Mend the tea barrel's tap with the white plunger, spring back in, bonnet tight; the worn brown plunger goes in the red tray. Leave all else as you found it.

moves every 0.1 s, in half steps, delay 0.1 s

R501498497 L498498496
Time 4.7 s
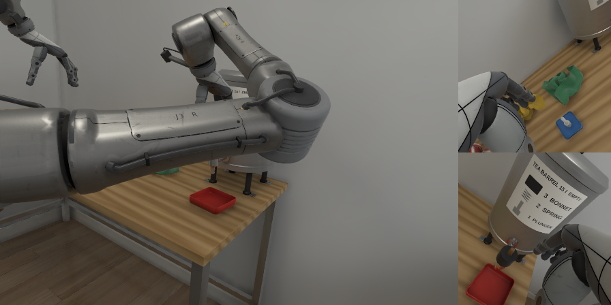C516 R489532439500600500559500581104t509490633i525612635m507613635r489613631e521511350 L365519471500600500441500419103t509510633i525388635m506387635r489387631e270503447

R502500499500506500500t501503501i500497501m500496500r500496500
R501502502500514500500t501507501i500493501m500493500r500493500
R499504507500522500500t502510500i500490500m500490500r500490500
R500506513500530500500t502510500i500490499m500490500r500490500e485476525
R501508515502534499500t502509500i500491499m500489500r500490500e481460525
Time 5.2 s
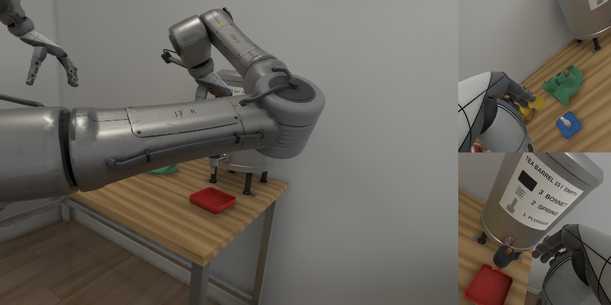C516 R489533440500600500569501573088t510499634i525602636m507604635r489604631e519510353 L365519471500600500441500419103t509510633i525388635m506387635r489387631e270503447

R502506513502536499500t501509500i500491500m500489500r500490500e479460525
R502506513500536500500t502510500m500489500r500489500e478466528
R502508514500536500500t501503500i500494500m500495500r500495500e475466532
R502508514499536498500t501503500i500495500m500496500r500496500e473470533
R502506514499536498500t500501500i500499500m500499500e470470534
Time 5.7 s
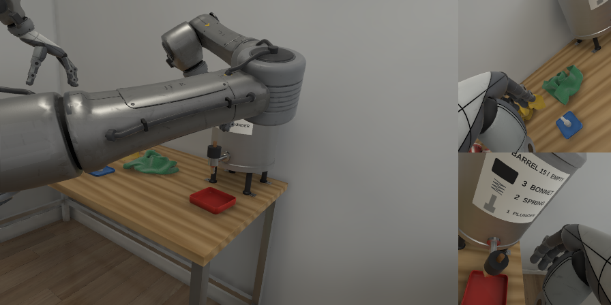C516 R490536445500600500591500542063t512511634i525590635m506589635r489590631e512498361 L365519471500600500441500419103t509510633i525388635m506387635r489387631e270503447

R502508514502536499500t501511499i500495500m500496499e469470532
R502508513502536499500t500501500i500499500m500499500e469472532
R502506513500534500500t500503500i500497500m500499500e466476536
R501506515500534500500t499497500i500501500m500501500e464478537
R502508514500536500500m500501500e463482538
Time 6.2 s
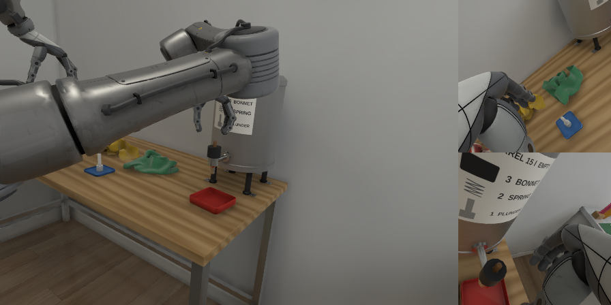C516 R490539450500600500600500509055t513515634i525587635m506587635r489588631e504491370 L364519471500600500441500419103t509510633i525388635m506387635r489387631e270503447

R502508513500536500500e462484536
R502508513500536500500e460486537
R500506513501534497500e459490539
R502506514501534497500e460494537
R502508514500536500500e456496538
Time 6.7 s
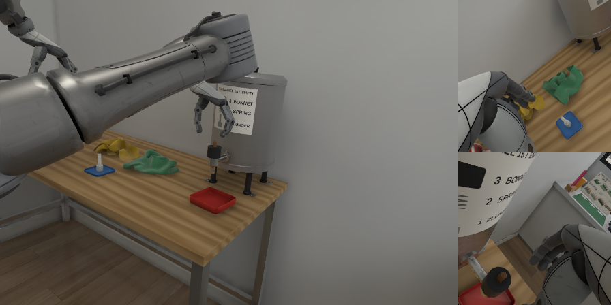C516 R490541454500600500598500478058t513514634i525588635m506588635r489588631e495487377 L364519471500600500441500419103t509510633i525388635m506387635r489387631e270503447

R502508514500536500500e456500538
R502506513500534500500e456504538
R502506510500528500500e462506531
R501504506502522499500e470508525
R499500503502514499500
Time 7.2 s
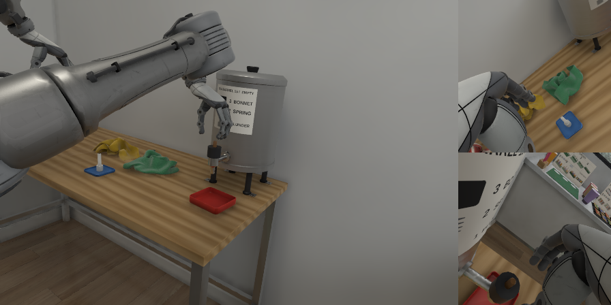C516 R491543459500600499586500450058t513514634i525588635m506588635r489588631e485487386 L364519471500600500441500419103t509510633i525388635m506387635r489387631e270503447

hold
R501500497
hold
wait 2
R500498496
R501496493
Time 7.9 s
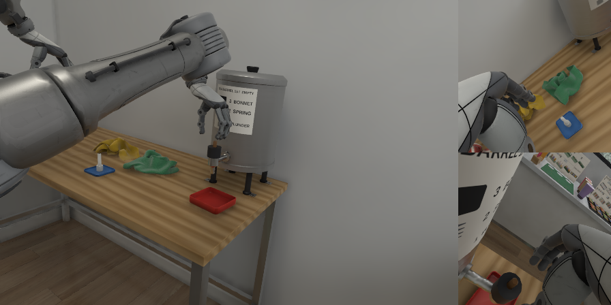C516 R491544459500600500584500446058t513514634i525588635m506588635r489588631e483487388 L364519471500600500441500419103t509510633i525388635m506387635r489387631e270503447

hold
hold
hold
R506518508t500502500i500498500m500498500r500498500e485510516
R511538519t500504500m500499500r500497500e478518524
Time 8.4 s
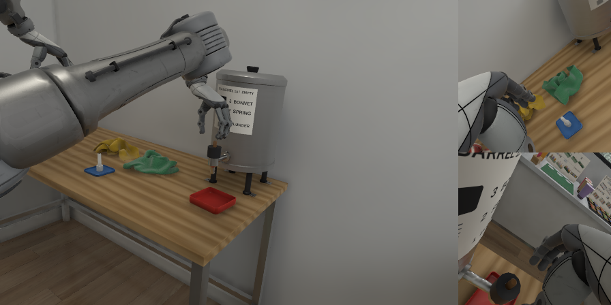C516 R491543459500600500584500446058t513514634i525588635m506588635r489588631e483487388 L364519471500600500441500419103t509510633i525388635m506387635r489387631e270503447

R510548517t501512499i500493500m500497500
R506548508t500501500i500499500m500499500r500499500
R503544501m500499500
R500536496
R500520496
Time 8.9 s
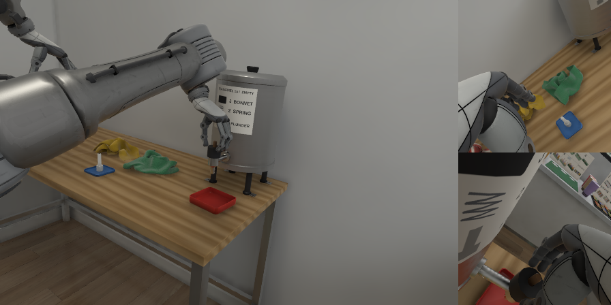C516 R493555463500600500584500446050t513519634i525584635m506585635r489586631e481493392 L365519471500600500441500419103t509510633i525388635m506387635r489387631e270503447

hold
hold
hold
R500498496t500503500i500497500m500497500r500496500
Rt501507500i500493500m500493500r500493500
R500498496500498500500t502510500i500490500m500490500r500490500
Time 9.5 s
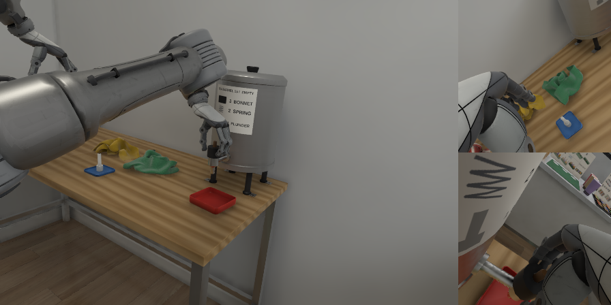C516 R493558463500600500584500446049t513518634i525583635m506584635r489584631e482494392 L364519471500600500441500419103t509510633i525388635m506387635r489387631e270503447

Rt502511500i500489500m500489500r500490500
R498498496500498500500t501506501i500501500m500501500r500489500
Rt501514497i499491498m500496498r500498500
R499500498501498502500t503531489i498481494m500491496
R501498497501492502500t505542482i497472491m500485495
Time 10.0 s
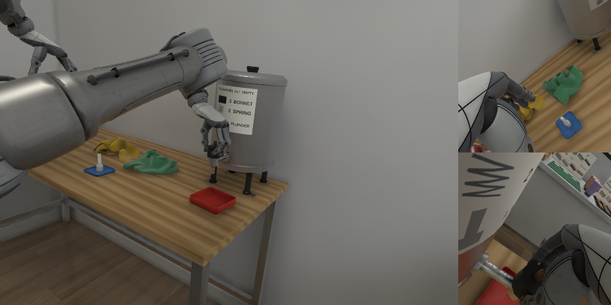C516 R493558463500600500585500447039t514525635i525580636m506580636r489570631e482494392 L365519471500600500441500419103t509510633i525388635m506387635r489387631e270503447

R500498496500470500500t504540483
R500496496502442499500t505542482i497470490m500483495r500498500
R502496495502420499500t504541482
R503496496501406502500t504541482
R503496496501400502500t504542482m500484495
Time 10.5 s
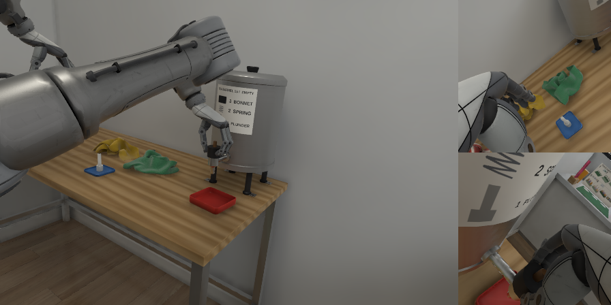C516 R493558462500600500599500484036t515527634i524579635m506578635r489572631e489488384 L364519471500600500441500419103t509510633i525388635m506387635r489387631e270503447

R501498497501400502500t504542482
R501498497501400502500t504542482i498471491
R501498497501400502500t504542482
R501498497501402502500t504542482
R499498498501402502500t504542482
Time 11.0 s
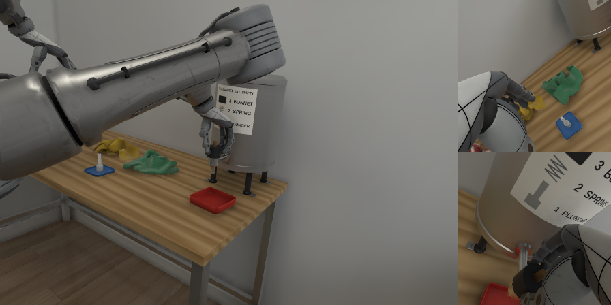C516 R493558462501600499564500577036t515527634i524579635m506578635r489571631e509489361 L365519471500600500441500419103t509510633i525388635m506387635r489387631e270503447

R499498498502406504500t504542482
R500498500504418503500t504542482
R500496500503450501500t504542482
Rt504543481e504516500
Rt504543481
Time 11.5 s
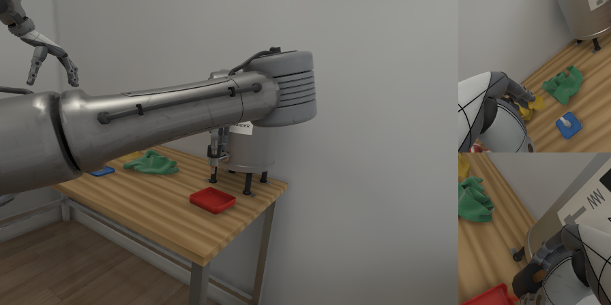C516 R494558462501600500501500600036t515526634i524578635m506577635r489571631e517501354 L365519471500600500441500419103t509510633i525388635m506387635r489387631e270503447

Rt504543481
Rt502534488i499479494m500489497
Rt500512498i500493499m500496499
Rt500499500i499500500m500501500
R499498498498504501500i499501500r500501500
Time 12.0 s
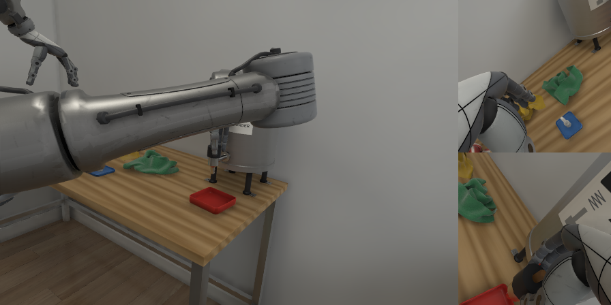C516 R494558462500600500502500600037t514525634i525578636m506578636r489571631e517501354 L365519471500600500441500419103t509510633i525388635m506387635r489387631e270503447

R498498496498508501500m500501500r500502500
R498498496500532500500t500501500i500501500m500501500
R498500496500558500500t500499500i500503500m500503500r500504500
R498498496500580500500t499494499i500507499m500507499r500508500
R498498496500596500500t499492499i501509499m500509499r500512500e444438555
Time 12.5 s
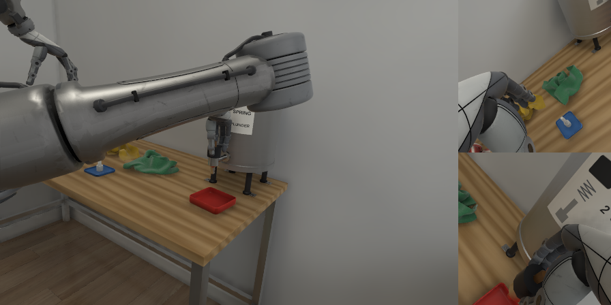C516 R493558462499600500532501595043t514522634i524582636m506581636r489575631e514495355 L365519471500600500441500419103t509510633i525388635m506387635r489387631e270503447

R499496498499602498500t499495500i501505500m500505500r500509500
R500496500498602496500i501501500m501500500
R502498499498602496500t500501500i500497500m500497500
R501498497498602496500t500501500i500497500m500497500
R499498498498602496500i500497500
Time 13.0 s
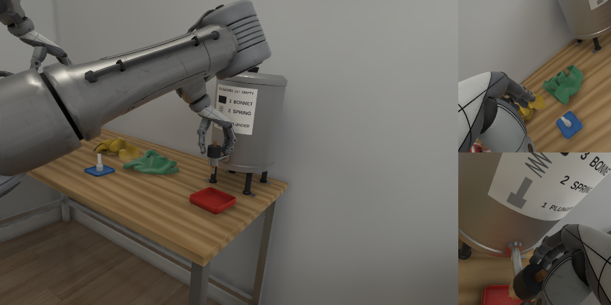C516 R493558462498600501595501530054t513516634i525587635m506586635r489585631e499485372 L364519471500600500441500419103t509510633i525388635m506387635r489387631e270503447

R499498498498600496500
R499498498499596498500
R501500497497584499500
R500500496497550499500
R500498496499518498500
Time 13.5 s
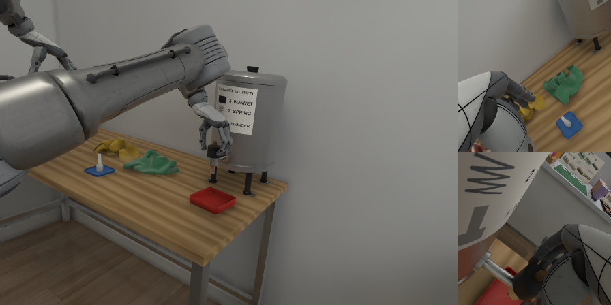C516 R493558463499600500585501447052t513517634i525584635m506585635r489585631e482494391 L364519471500600500441500419103t509510633i525388635m506387635r489387631e270503447

hold
hold
R498500496500498500500t500501500i500499500m500499500r500498500
R499500498t501505500i500495500m500495500r500495500
R501498497500498500500t501508500i500492500m500492500r500491500
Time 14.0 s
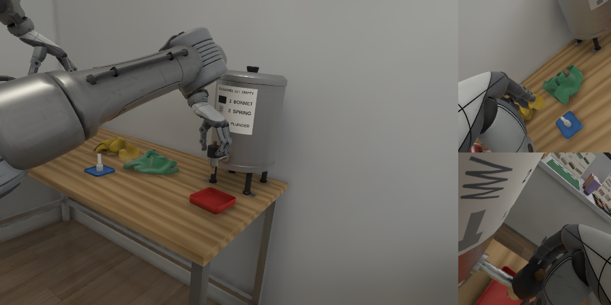C516 R493558462500600500584500446051t513517634i525584635m506584635r489584632e481494392 L364519471500600500441500419103t509510633i525388635m506387635r489387631e270503447

Rt502510500i500490500m500490500r500495500
R500498496500498500500t500503500i500499500m500501500r500497500
R498498496500492500500t501516496i499492498m500498498
R498498496500470500500t503532489i498483495m500493497
R501498497502442499500t504540484i498476493m500488496
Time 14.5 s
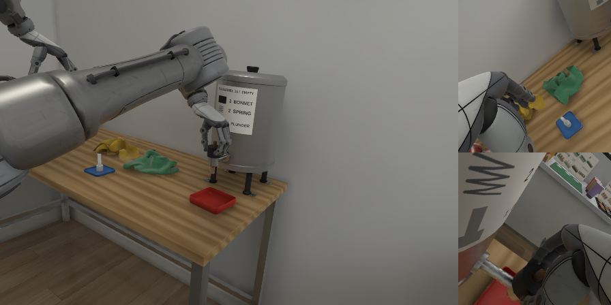C516 R493558462500600499587500451038t515526633i525580635m506579635r489577632e482493391 L364519471500600500441500419103t509510633i525388635m506387635r489387631e270503447

R502496495503420501500t503537485
R503496496501408502500t504540484i498471492m500484496r500497500
R503498496501402502500t504540483i497471491r500495500
R504496498501400502500t504540483
R501498497501400502500t504539484i497474492m500486496e563502428
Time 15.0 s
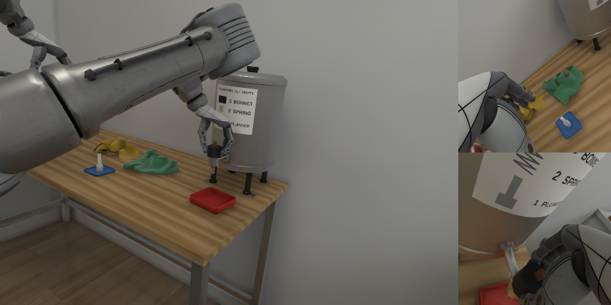C516 R493558462500600500595500530035t515527633i526578635m507578635r489574632e495485376 L365519471500600500441500419103t509510633i525388635m506387635r489387631e270503447

R501498497501400502500t503537486i497476493m500487496
R499498498501400502500t503534487i497477493m500488496
R499498498501402502500t503532489i498478494
R499498498502408504500t502530490i499479495m500489497
R499498498504418503500t502529491i498480495m500490497
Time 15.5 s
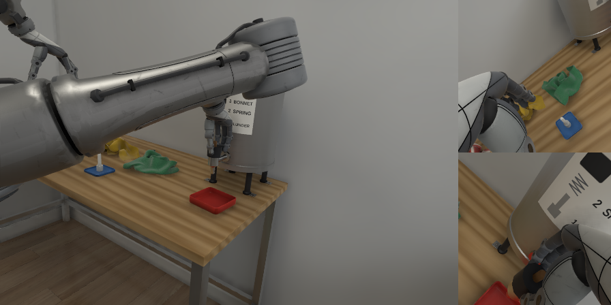C516 R494558462500600499524501597036t515526634i525578635m506578635r489572631e514494356 L365519471500600500441500419103t509510633i525388635m506387635r489387631e270503447

R499498498503450501500t502528491i498481495
R499498498501482502500t502528491i498482495
Rt502528491
Rt502530490i498481495
Rt501524493i499485496m500492498
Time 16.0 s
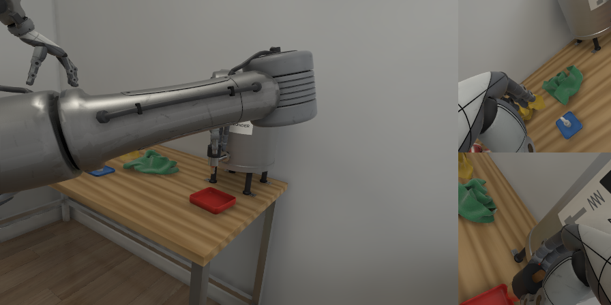C516 R494558462500600500502500600036t515526634i525578635m506578635r489572631e517501353 L365519471500600500441500419103t509510633i525388635m506387635r489387631e270503447

Rt500508498i500495499m500497499
R496498497500502500500t500499500i500501500m500501500
Rr500501500
R498498496500508500500i500501500m500501500r500502500
R498500496500532500500t500501500i500501500m500501500
R498500496498558501500t500498500i500503500m500503500r500504500
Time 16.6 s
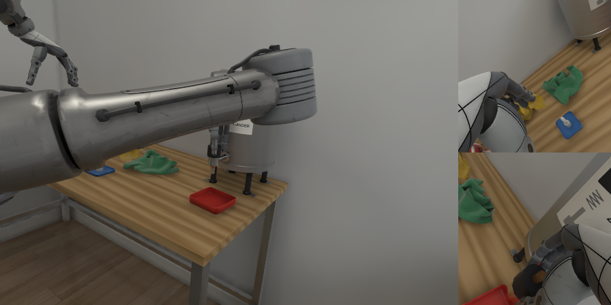C516 R493558462499600500513500599041t514523634i525580635m506580635r489574632e516498354 L365519471500600500441500419103t509510633i525388635m506387635r489387631e270503447

R498498496497580499500t499493500i500506500m500507500r500508500
R499498498499596498500m500507500r500511500e442436556
R499496498499602498500t499496500i499502500m500504500r500508500
R501496497498602496500m500499500
R502498499498602496500
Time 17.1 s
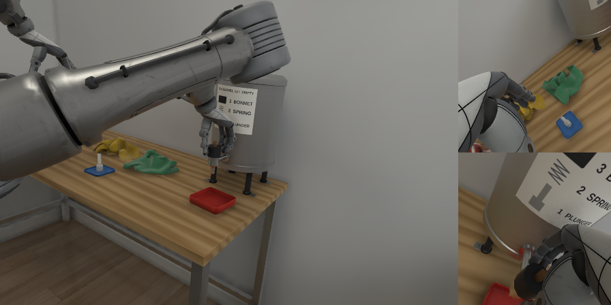C516 R493558462498600500578501563054t513516634i525585635m506587635r489585632e506486364 L364519471500600500441500419103t509510633i525388635m506387635r489387631e270503447

R502498499498602496500m500498500
R501498497498602496500
R499496498498600496500
R499498498496596497500
R500500496497584499500
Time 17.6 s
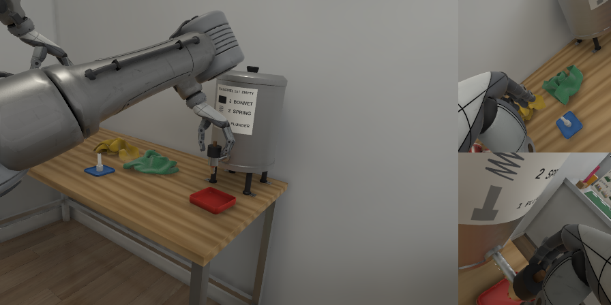C516 R493558463499600500594501466052t513516634i524585635m506585635r489585632e485490387 L364519471500600500441500419103t509510633i525388635m506387635r489387631e270503447

R500500496499550498500
R502498495499518498500
hold
hold
Rt500502500i500498500m500498500r500498500
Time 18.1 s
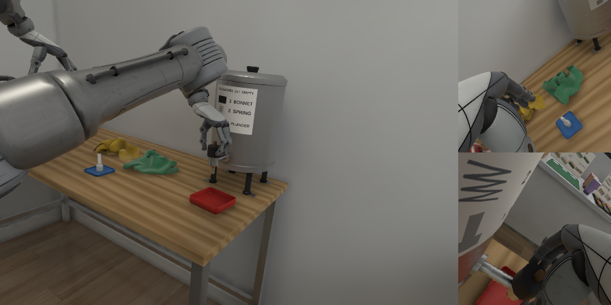C516 R493558462500600500584500446052t513516634i524585635m506585635r489585632e481493391 L364519471500600500441500419103t509510633i525388635m506387635r489387631e270503447

Rt501505500i500495500m500494500r500494500
R501498497500498500500t501508500i500492500m500491500r500491500
Rt502510500i500490500m500495500r500495500
R500498496500498500500t501504500i501500500m500499500r500494500
R499498498502492499500t500505499i500495499m500497499r500495500
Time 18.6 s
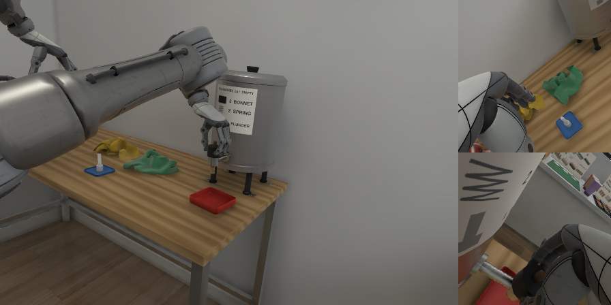C516 R493558462500600500585500447039t514523634i525579636m506579636r489578632e481493391 L365519471500600500441500419103t509510633i525388635m506387635r489387631e270503447

R499498498502468499500t502523494i499485496m500491497
R500498496500442500500t504538486i498475493m500486496
R500496496500420500500t505542482i497473491m500485495
R501496497501408502500t505543482i497472491m500484495r500499500e551466440
R501496497501402502500t505542483i497471491m500483495r500498500
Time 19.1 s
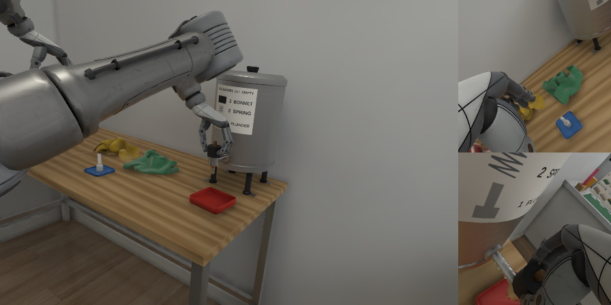C516 R493558462500600500600500493036t515527634i525578635m506578635r489573632e488487384 L364519471500600500441500419103t509510633i525388635m506387635r489387631e270503447

R501496497501400502500t504541483i498472491m500484495
R501496497501400502500t504537485i497474492m500485495
R501498497501402502500t503532489i497478494m500487496
R501498497501402502500t502528491i497481495m500488496
R499498498501402502500t502525493i498482496m500489497
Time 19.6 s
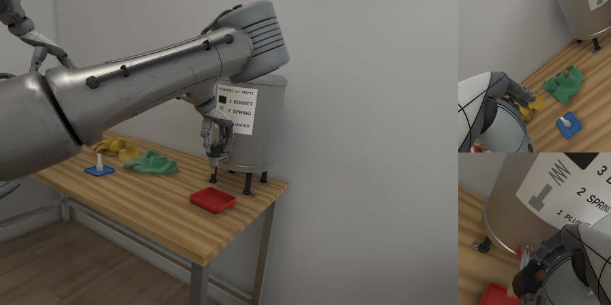C516 R493558462501600499557501582036t515526634i525578635m507578636r489571632e508488361 L365519471500600500441500419103t509510633i525388635m506387635r489387631e270503447

R499498498502406504500t502523493i499483496m500490497
R501498497504418503500t502523493i499484496
R499496498503450501500t502523493
R498496496t502528492i498482496m500490497
R498498496501498502500t503532490i498480495m500489497
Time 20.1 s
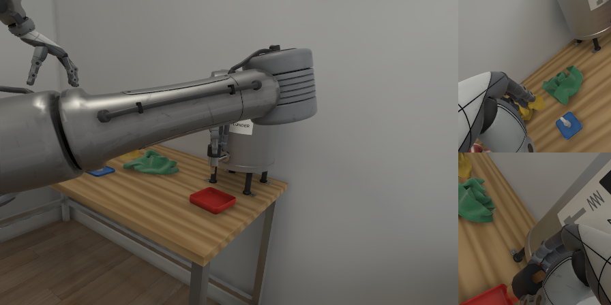C516 R494558462501600500502500600036t514525634i525577635m507577636r489571632e517500354 L365519471500600500441500419103t509510633i525388635m506387635r489387631e270503447

Rt503533489m500488496
Rt503532489
Rt502524493i498485496m500491497
Rt500508498i499495499m500497499
Rt500499500i500501500m500501500
R496498497498502501500r500501500
R498498496500508500500i500501500m500501500r500502500e493486508
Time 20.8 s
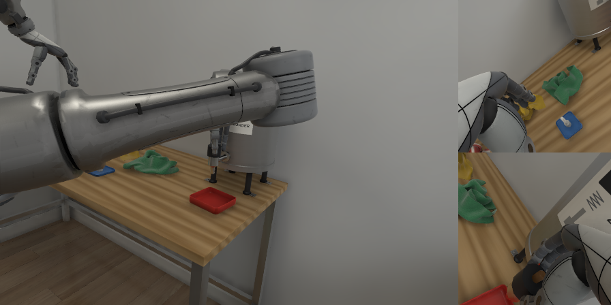C516 R494558462500600501502499600039t514524634i526578636m507578636r489571632e517501353 L365519471500600500441500419103t509510633i525388635m506387635r489387631e270503447

R498498496499532498500t500500499e484464512
R498498496499560498500t500498500i500503500m500503500r500504500
R498498496498582501500t499494500i500506500m500506500r500508500
R499498498500594500500m500507499r500512500
R499498498499600498500i499503499m500503499
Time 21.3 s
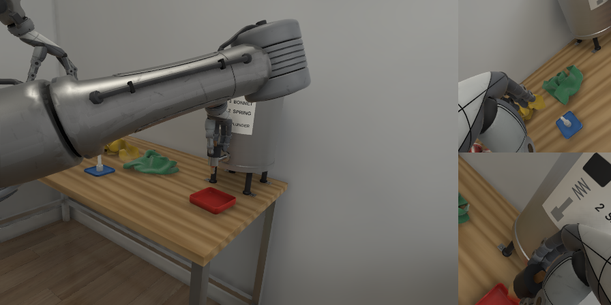C516 R493558462498600500549501587049t513519634i526584636m507584636r489578632e509487360 L364519471500600500441500419103t509510633i525388635m506387635r489387631e270503447

R501498497498602496500t500499500
R502498499498604496500i499500500m500498500
R502498499498602496500e425500584
R501498497496602497500i500499500
R499496498498600496500
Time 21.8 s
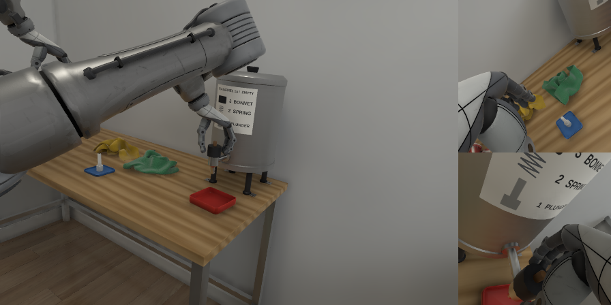C516 R493558462499600501599501511052t513517634i525585635m507585635r489585632e491485380 L364519471500600500441500419103t509510633i525388635m506387635r489387631e270503447

R499498498499594498500
R500500496497584499500
R500500496497552499500
hold
hold
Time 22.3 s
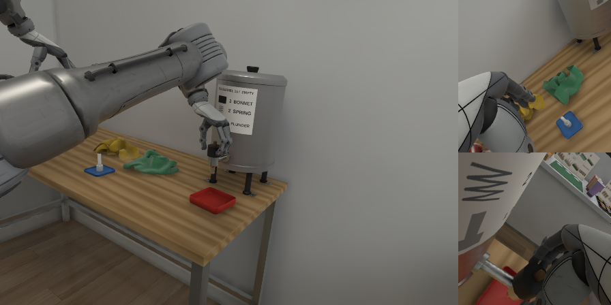C516 R493557463499600500585501447051t513517634i525584635m507585635r489585632e481492391 L364519471500600500441500419103t509510633i525388635m506387635r489387631e270503447

hold
Rt500502500i500499500m500498500r500498500
Rt501505500i500495500m500495500r500494500
R501498497500498500500t501508500i500492500m500492500r500491500
Rt502510500i500490500r500495500
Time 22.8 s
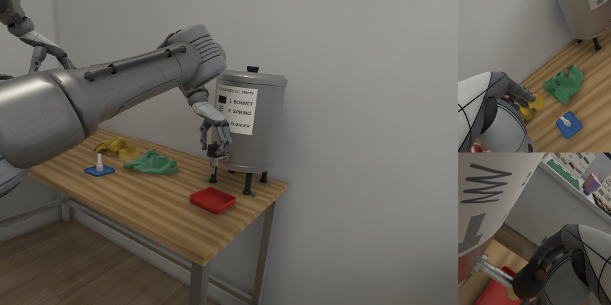C516 R493557463500600500584500446048t513519634i525583635m507582635r489583632e481493392 L364519471500600500441500419103t509510633i525388635m506387635r489387631e270503447

R500498496502498499500t500499500i500501500m499500500r500496500
R498498496502492499500t500510498i499495499m500498499
R498498496500468500500t502527492i498485496m500493497
R500498496500442500500t504541484i498475493m500487496
R502498495500420500500t504539484i498475492 L500498496
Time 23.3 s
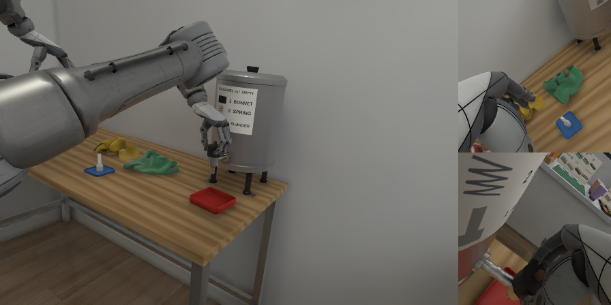C516 R493557462500600500590500456037t515526633i524580635m507579635r489576632e483490389 L364519471500600500441500419103t509510633i525388635m506387635r489387631e270503447

R503496496500408500500t504540484i498472492m500484496r500498500
R503496496501402502500t504540483r500497500
R503498496501400502500t504540483
R503498496501400502500t504539484i498474492m499485495
R501498497501400502500t503537486i498476493m499486496e563516428
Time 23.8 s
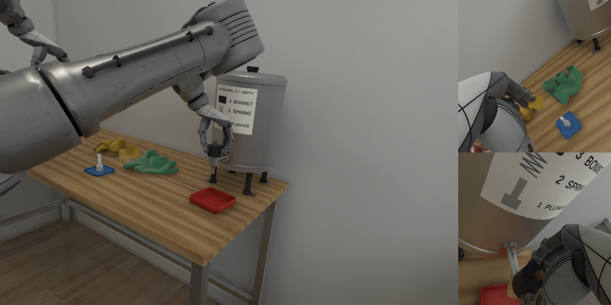C516 R493557462500600499588500548035t515527633i525579635m507578635r489573632e501484368 L365519471500600500441500419103t509510633i525388635m506387635r489387631e270503447

R501498497501400502500t503534488i497477494m499487496
R501498497502402504500t503532489i497479494m500488496
R501498497502408504500t502530490i498480494m500489496
R501498497504420503500t502529491i499480495
R500498500503450501500t502528491m500489497
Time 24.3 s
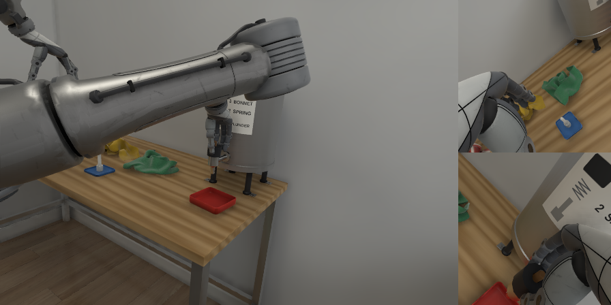C516 R493557462501600499524501597036t515526634i525579635m506578635r489573632e514493355 L365519471500600500441500419103t509510633i525388635m506387635r489387631e270503447

R499498498501482502500t502529490i498481495
Rt502530490
Rt502531490i498480495
Rt501525493i499485497m500492498
Rt500509498i500495499m500497499
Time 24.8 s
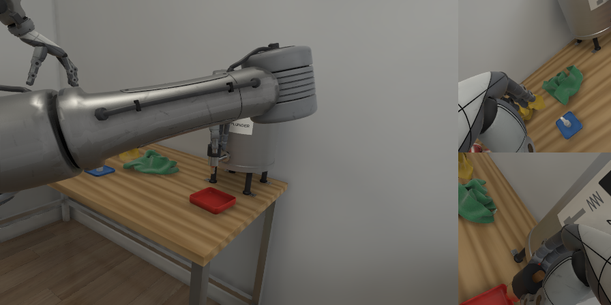C516 R494557462500600500502500600036t515526634i525578635m506578635r489573632e517499353 L365519471500600500441500419103t509510633i525388635m506387635r489387631e270503447

R498498496500502500500t500499500i499500500m500501500
Ri500501500r500501500
R499498498500508500500t500499500r500502500
R499498498500532500500i500501500m500501500
R498500496500558500500t500498500i500503500m500503500r500504500
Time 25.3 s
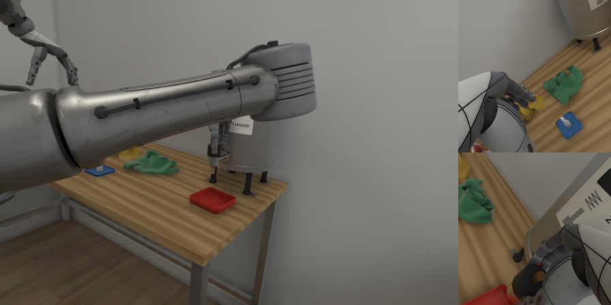C516 R493557462500600500513500599041t514523634i525580636m506580636r489574632e515496354 L365519471500600500441500419103t509510633i525388635m506387635r489387631e270503447

R496498497500580500500t499493500i500506500m500507500r500508500
R498498496499596498500m500507499r500510500
R499496498499602498500t499496500i500502500m500503500e431448570
R500496500499602498500m500499500
R502496499498602496500i500499500
